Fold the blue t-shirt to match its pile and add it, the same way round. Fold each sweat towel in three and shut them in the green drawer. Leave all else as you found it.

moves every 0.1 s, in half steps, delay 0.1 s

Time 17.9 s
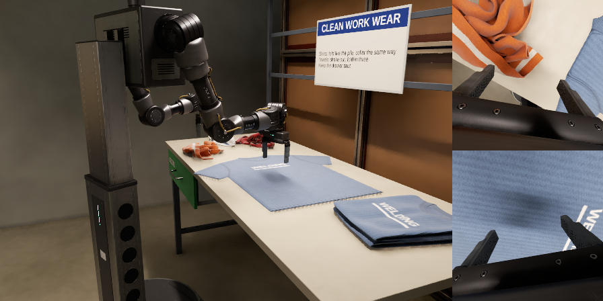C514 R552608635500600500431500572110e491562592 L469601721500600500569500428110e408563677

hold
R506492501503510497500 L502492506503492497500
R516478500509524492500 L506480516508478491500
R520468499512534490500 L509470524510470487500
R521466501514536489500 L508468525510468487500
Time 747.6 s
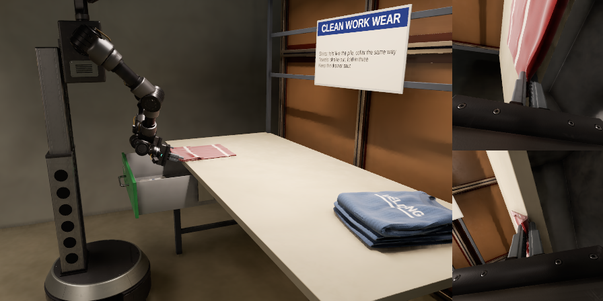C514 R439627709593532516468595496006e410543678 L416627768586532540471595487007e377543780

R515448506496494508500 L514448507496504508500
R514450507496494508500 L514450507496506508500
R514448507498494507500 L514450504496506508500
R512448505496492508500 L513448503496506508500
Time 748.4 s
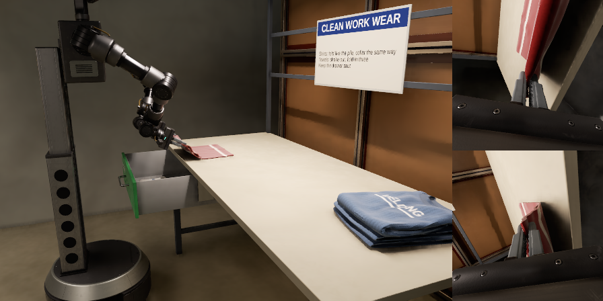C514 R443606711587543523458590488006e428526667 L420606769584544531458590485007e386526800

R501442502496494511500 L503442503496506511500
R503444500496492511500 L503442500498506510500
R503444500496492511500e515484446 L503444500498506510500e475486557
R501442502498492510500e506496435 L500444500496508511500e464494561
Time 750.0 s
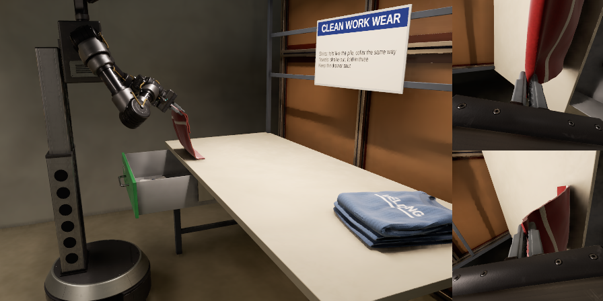C514 R440564710570564530442576473005e401553623 L418564768574565517437576486006e345543827

R473498489495502509500 L474498490499500508500
R471526490493502514500 L471526490496500514500
R471542490492500515500 L468540490496500517500
R470546491492500515500 L471542490497498515500
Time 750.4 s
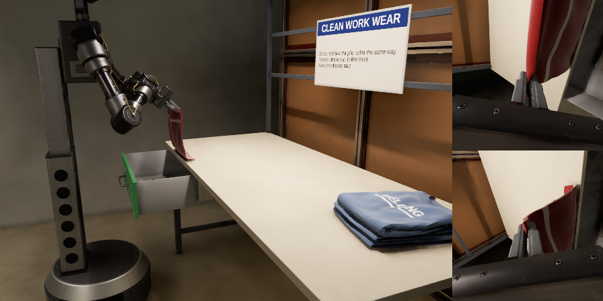C514 R436562708568568528439573471005e391560626 L413562767571568517433573486006e341548824

R475550492491502518500 L476550494497496518500
R481558493489504522500 L483556496495492522500
R485560494489506525500 L485560497495490525500
R488560495489506525500 L485560497495490525500
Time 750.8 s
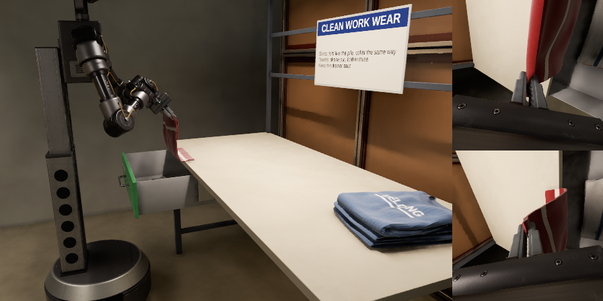C514 R430573707558578522429562467005e382564627 L407573765560579516424562481006e335554819

R489554496491506520500 L486556499495490522500
R489552496490506519500 L489550499494490521500
R492550496490506519500 L493548498495492519500
R492548496493504519500 L493546498495492519500
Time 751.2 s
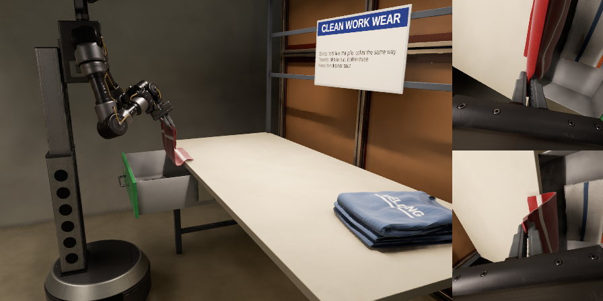C514 R428585706546588514419548466005e374567633 L404585764544588516416547473006e329561809

R494528499496502511500 L494528499
R497508500498502504500 L496510498498498504500
hold
L500500500
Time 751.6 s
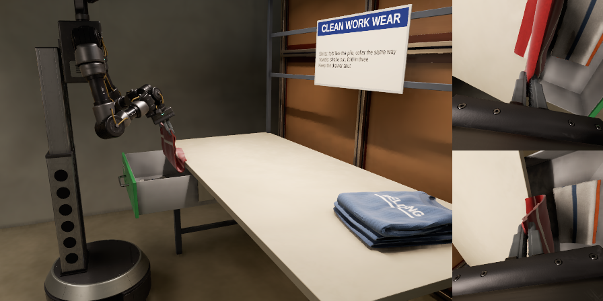C514 R427591705538592510415540466005e370569637 L403591764536592515413539469006e327564803

hold
hold
R500500500
R502500499
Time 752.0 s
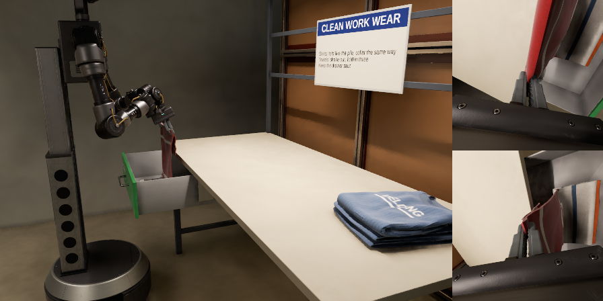C514 R427591705538592510414539467005e370569637 L404592764536592515413539469006e326564802

hold
R500500500
hold
hold
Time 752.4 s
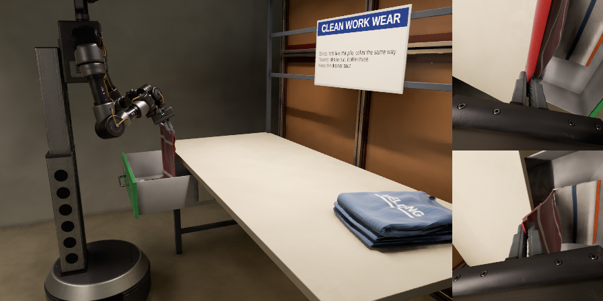C514 R427591705538592510414539467005e370569637 L404592764536592515413539469006e326564802

hold
hold
hold
hold
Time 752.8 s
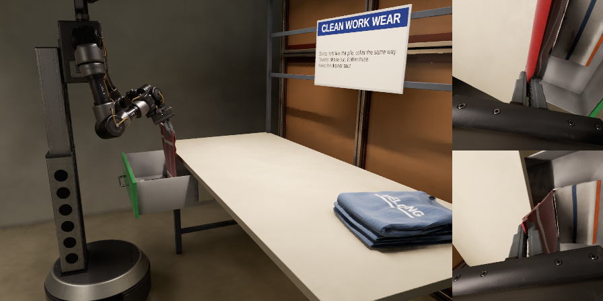C514 R427591705538592510414539467005e370569637 L404592764536592515413539469006e326564803

hold
hold
hold
hold
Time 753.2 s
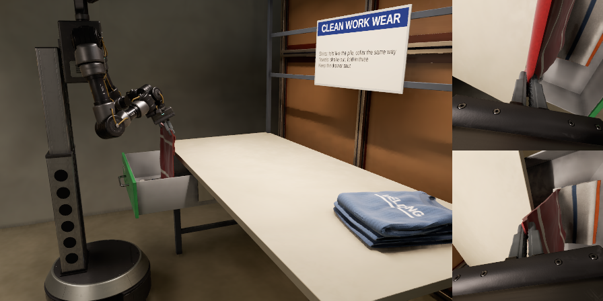C514 R427591705538592510414539467005e370569637 L404592764536592515413539469006e326564803

hold
hold
hold
hold
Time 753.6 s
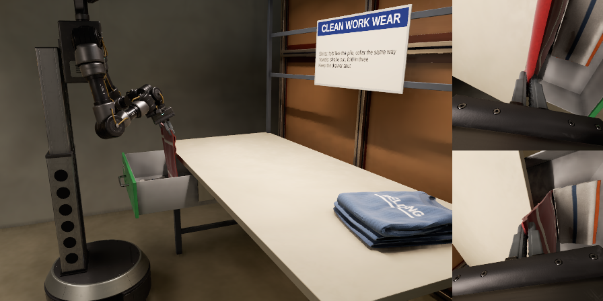C514 R427591705538592510414539467005e370569637 L404592764536592515413539469006e326564802

hold
hold
hold
hold
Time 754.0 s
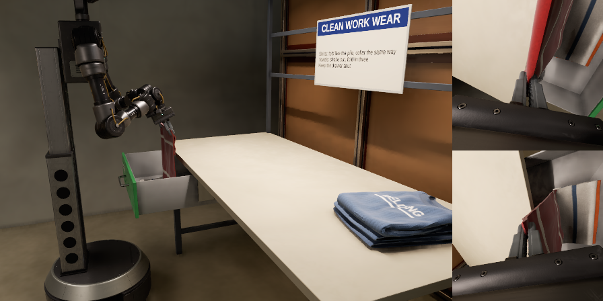C514 R427591705538592510414539467005e370569637 L404592764536592515413539469006e326564802

hold
hold
hold
hold
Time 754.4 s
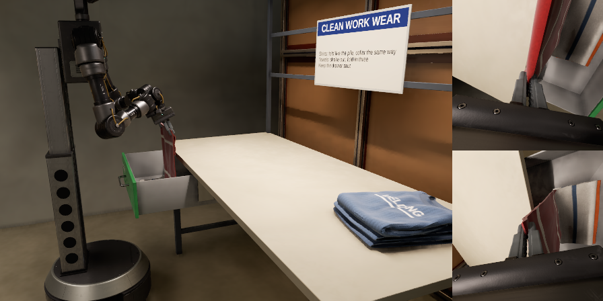C514 R427591705538592510414539467005e370569637 L404592764536592515413539469006e326564802

hold
hold
hold
hold
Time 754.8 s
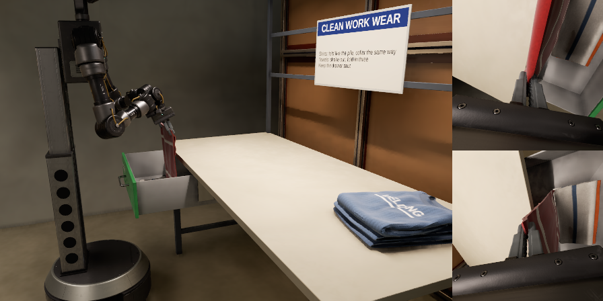C514 R427591705538592510414539467005e370569637 L404592764536592515413539469006e326564802

hold
hold
hold
hold
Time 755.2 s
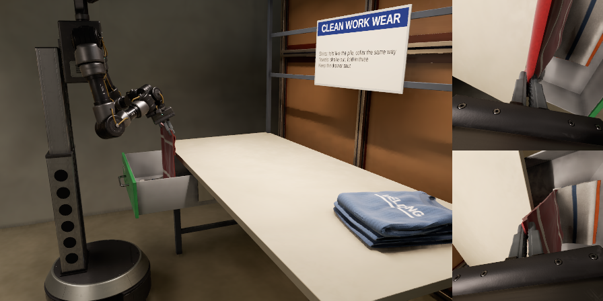C514 R427591705538592510414539467005e370569637 L404592764536592515413539469006e326564802

hold
hold
hold
hold
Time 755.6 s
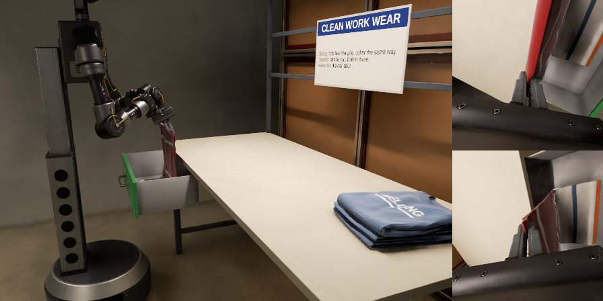C514 R427591705538592510414539467005e370569637 L404592764536592515413539469006e326564802

hold
hold
hold
hold
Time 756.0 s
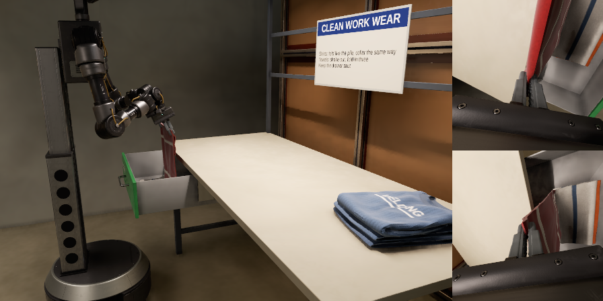C514 R427591705538592510414539467005e370569637 L404592764536592515413539469006e326564802

hold
hold
R489510496497502505500 L489508496499496506500
R478520492496502511500 L478518492498494510500
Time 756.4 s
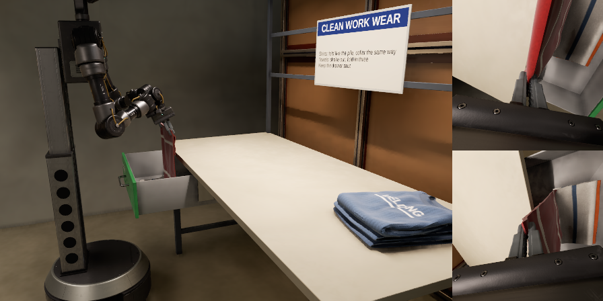C514 R427591705538592510414539467005e370569637 L404592764536592515413539469006e326564802

R474530490496502511500 L475530489496494511500
R474534490496502511500 L477536491496494511500
R470532489495502509500 L471534490496496508500
R464528488498502510500 L466528487496500508500
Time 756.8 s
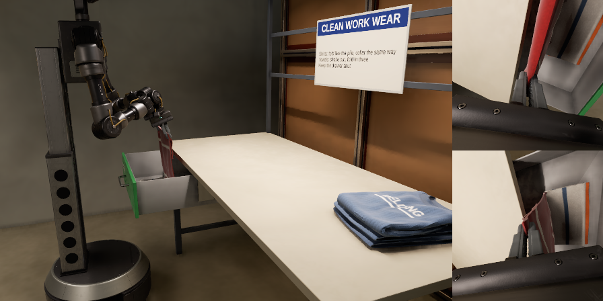C514 R423596704533594507412533467005e366570637 L400596762530594514412533465006e324566799

R462524485496500508500 L462524485496500508500
R459524485496500508500 L459522485496500508500e480502501
R460524483496500508500 L459522485498500507500e480500504
R460524483498500510500 L460524486498500510500
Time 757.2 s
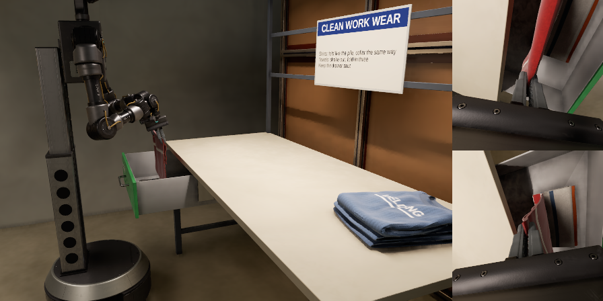C514 R416602701527596504410527467005e361570634 L393602760524596512411527464006e319567798

R462524485498500510500 L462524485498500510500
R460524486496500508500 L460524483496500508500
R462522485496500508500 L462522485498500507500
R464518485496500508500 L466518487498500507500
